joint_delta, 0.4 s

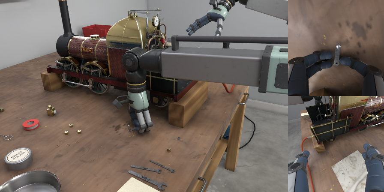R joints 28 100 178 54 -101 3, 644 -267 232, 30 75 -59, 93 -36 2, 126, tips 0 -75 146, 12 74 147, -12 74 147. L joints 2 87 223 0 -87 146, 691 194 -1, 0 0 -100, 85 -53 0, 15, tips 0 17 129, 12 -15 130, -12 -15 131. Torso joints 609. Camera 297 777 463, 48 -76 -44, -86 -52 -4

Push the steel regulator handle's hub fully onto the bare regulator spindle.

L500500500500501500489t500496500i500506500m500507500
